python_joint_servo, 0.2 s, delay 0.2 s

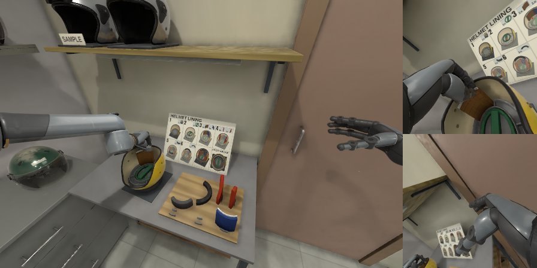R joints -9 39 47 131 89 -63 57, 476 -394 384, 46 86 -23, 89 -45 10, 96, tips 17 -13 122, 29 106 123, 6 107 125, -18 107 121. L joints 101 70 -113 91 -129 28 -105, 695 240 167, 32 0 -95, -95 2 -32, 0, tips 17 -39 123, 24 -53 124, 6 -53 123, -13 -40 63. Torso joints 583. Base. Camera 138 -2 613, 83 -2 -55, -2 -100 0
right.servo_j([-0.149, 0.676, 0.825, 2.285, 1.559, -1.106, 0.996])
right.gripper.move(0.096)
right.move_thumb(0.017, -0.013, 0.122)
right.move_index(0.029, 0.106, 0.123)
right.move_middle(0.006, 0.107, 0.125)
right.move_ring(-0.018, 0.107, 0.121)
left.servo_j([1.770, 1.229, -1.980, 1.594, -2.247, 0.489, -1.831])
left.gripper.move(0.000)
left.move_thumb(0.017, -0.039, 0.123)
left.move_index(0.024, -0.053, 0.124)
left.move_middle(0.006, -0.053, 0.123)
left.move_ring(-0.013, -0.040, 0.063)
torso.move(0.583)
base.move(0.000, 0.000, 0.000)

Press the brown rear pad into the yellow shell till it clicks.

left.servo_j([1.776, 1.237, -1.981, 1.604, -2.244, 0.492, -1.834])
left.move_thumb(0.019, -0.049, 0.120)
left.move_index(0.024, -0.047, 0.123)
left.move_middle(0.006, -0.050, 0.122)
left.move_ring(-0.013, -0.040, 0.058)
